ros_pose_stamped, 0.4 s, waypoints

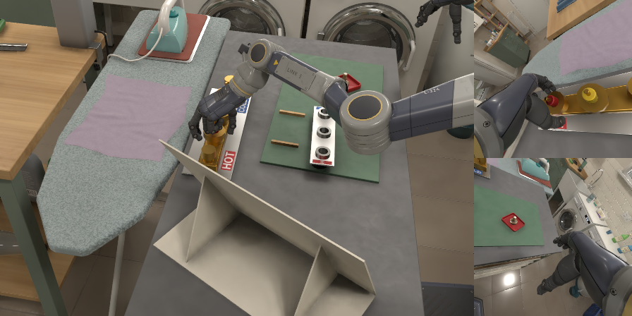R 467 -159 201, 0 0 -100, 100 0 0, 96, tips 15 -12 123, 21 106 124, 4 106 125, -13 107 122, -28 104 102. L 647 472 68, 0 0 -100, -49 -87 0, 62, tips 16 -8 125, 24 -85 126, 6 -86 126, -10 -40 66, -21 -39 59. Base. Camera -121 1122 893, 54 -51 -67, -67 -74 3
right_pose: {position: {x: 0.4667, y: -0.1589, z: 0.2007}, orientation: {x: -0.707, y: -0.707, z: 0.001, w: 0.000}}
right_gripper: {position: 0.0960}
right_thumb: {thumb_x: 0.0150, thumb_y: -0.0120, thumb_z: 0.1231}
right_index: {index_x: 0.0211, index_y: 0.1056, index_z: 0.1242}
right_middle: {middle_x: 0.0040, middle_y: 0.1063, middle_z: 0.1253}
right_ring: {ring_x: -0.0125, ring_y: 0.1067, ring_z: 0.1216}
right_little: {little_x: -0.0281, little_y: 0.1044, little_z: 0.1022}
left_pose: {position: {x: 0.6472, y: 0.4715, z: 0.0678}, orientation: {x: -0.967, y: 0.255, z: -0.001, w: 0.001}}
left_gripper: {position: 0.0621}
left_thumb: {thumb_x: 0.0156, thumb_y: -0.0082, thumb_z: 0.1246}
left_index: {index_x: 0.0236, index_y: -0.0850, index_z: 0.1256}
left_middle: {middle_x: 0.0057, middle_y: -0.0857, middle_z: 0.1259}
left_ring: {ring_x: -0.0099, ring_y: -0.0398, ring_z: 0.0660}
left_little: {little_x: -0.0210, little_y: -0.0392, little_z: 0.0595}
base: {forward: 0.0000, left: 0.0000, turn_left: 0.000}

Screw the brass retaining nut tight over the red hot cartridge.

right_pose: {position: {x: 0.4669, y: -0.1589, z: 0.2005}, orientation: {x: -0.707, y: -0.707, z: 0.001, w: 0.001}}
left_pose: {position: {x: 0.6478, y: 0.4698, z: 0.0667}, orientation: {x: -0.967, y: 0.256, z: -0.001, w: 0.001}}
left_thumb: {thumb_x: 0.0160, thumb_y: -0.0091, thumb_z: 0.1246}
left_index: {index_x: 0.0235, index_y: -0.0844, index_z: 0.1256}
left_middle: {middle_x: 0.0057, middle_y: -0.0859, middle_z: 0.1260}
left_ring: {ring_x: -0.0100, ring_y: -0.0397, ring_z: 0.0659}
left_little: {little_x: -0.0209, little_y: -0.0394, little_z: 0.0592}
base: {forward: 0.0000, left: -0.0002, turn_left: 0.000}
